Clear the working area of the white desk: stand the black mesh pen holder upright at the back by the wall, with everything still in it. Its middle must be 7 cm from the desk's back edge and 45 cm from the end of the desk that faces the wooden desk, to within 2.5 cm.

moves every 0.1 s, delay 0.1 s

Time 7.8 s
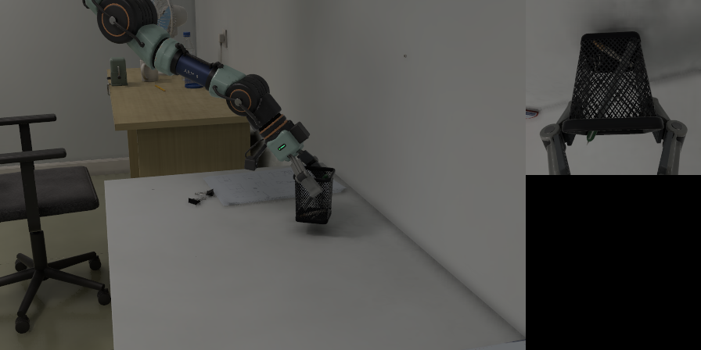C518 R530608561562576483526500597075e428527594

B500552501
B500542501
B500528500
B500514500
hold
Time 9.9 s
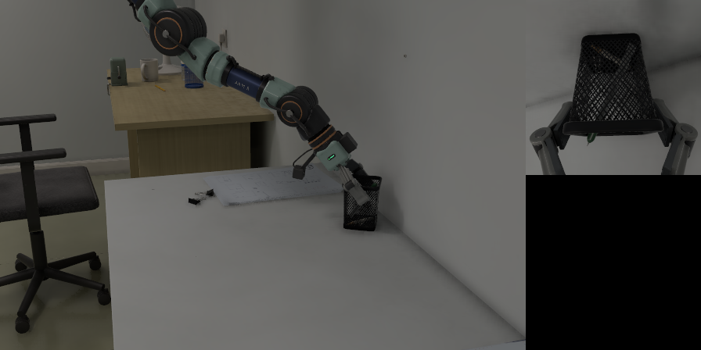C518 R553615567562576483526500597092e454535601

hold
R496494501
R489485503
R480477505
R476469507
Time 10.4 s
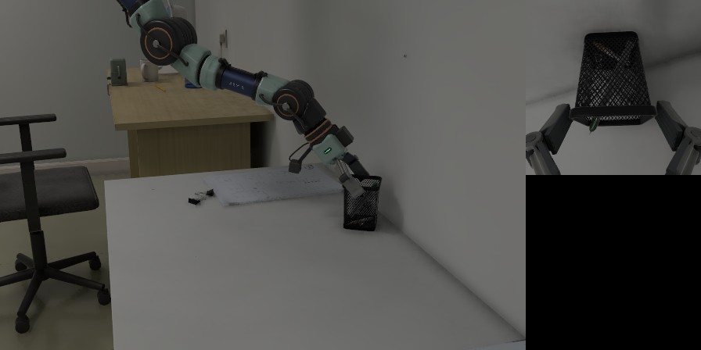C518 R549611568562576483526500597096e448540603

R476466507
R477465506
R480466505
R483470505
R489480503
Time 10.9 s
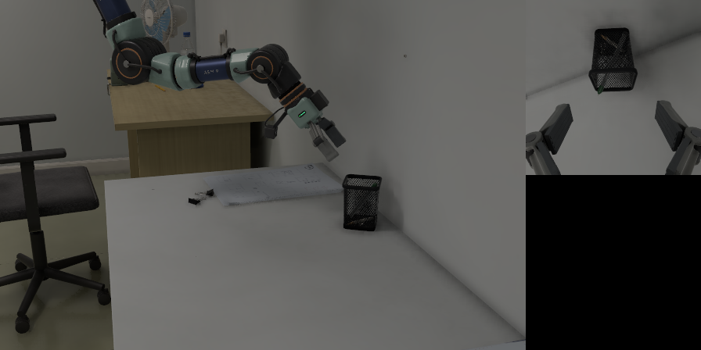C518 R537592571563576483526500597096e431552609

R496492501
hold
hold
hold
hold
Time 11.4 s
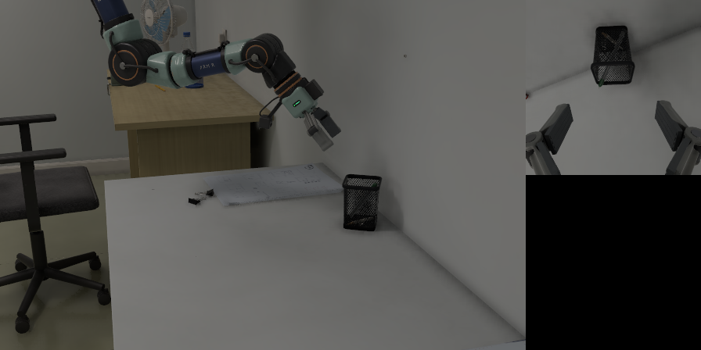C518 R535588572562576483526500597096e428553610

hold
hold
hold
hold
hold
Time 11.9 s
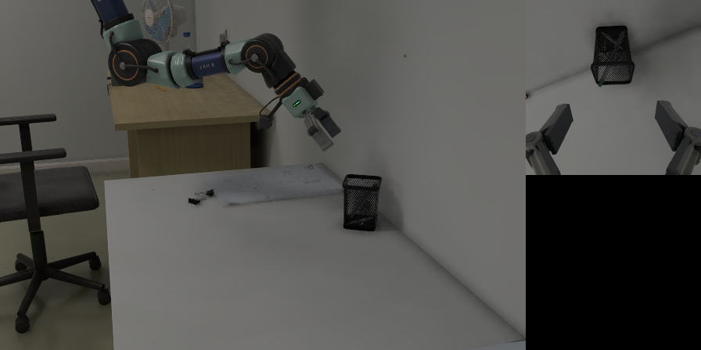C518 R535588572562576483526500597096e428553610

done
